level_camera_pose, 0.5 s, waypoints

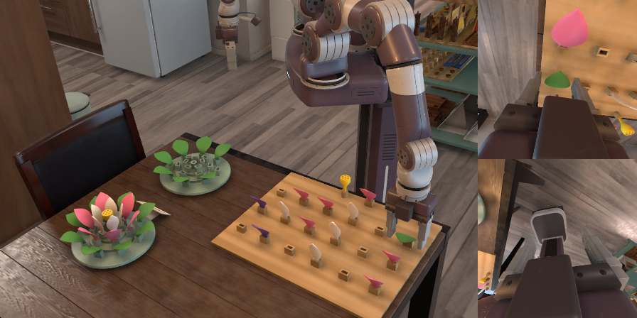R -68 660 1635, 0 100 0, 1 0 100, 94. L 324 818 904, 1 100 0, -78 0 62, 62. Base. Camera 872, -4 54 84, 100 7 0
R483665659500600500501500600094 L581704476501600500422500562062 B500500500

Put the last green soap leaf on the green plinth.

L581704476500600501422499562038
